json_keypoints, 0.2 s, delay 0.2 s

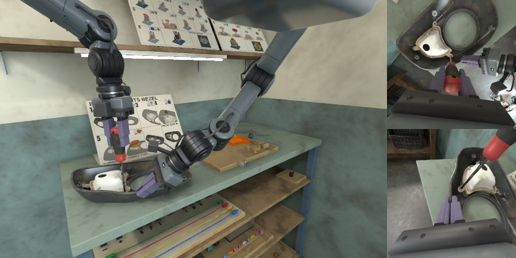R 279 197 896, 44 62 -65, 89 -23 39, 6. L 333 233 1042, -1 -2 -100, -80 -60 2, 32. Base. Camera -224 364 1217, 79 -55 -26, -58 -82 -2
{"right": {"points": [226.7, 121.8, 973.9, 267.4, 199.6, 891.1, 290.9, 193.7, 901.2]}, "left": {"points": [334.6, 235.4, 1161.5, 312.1, 217.2, 1042.2, 353.7, 248.3, 1040.9]}, "base": [0.0, 0.0, 0.000]}

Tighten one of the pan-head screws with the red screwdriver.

{"right": {"points": [226.3, 121.8, 972.9, 270.0, 198.7, 891.2, 288.3, 194.2, 899.2]}, "left": {"points": [335.3, 232.8, 1158.4, 322.3, 233.6, 1038.7, 342.0, 229.0, 1038.2]}}
